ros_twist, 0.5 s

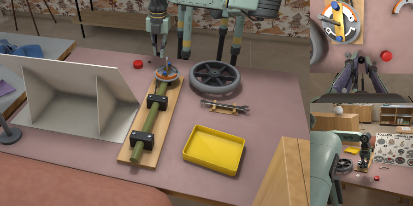R 458 -320 902, 0 1 -100, -33 -95 -1, 15. Base. Camera 1403 -389 1459, -75 4 -66, 7 100 -3

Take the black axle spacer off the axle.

twist: {linear: {x: -0.030, y: -0.006, z: -0.147}, angular: {x: 0.00, y: 0.00, z: 0.00}}
gripper: {position: 0.000}
cmd_vel: {linear: {x: 0.000, y: 0.000}, angular: {z: 0.000}}
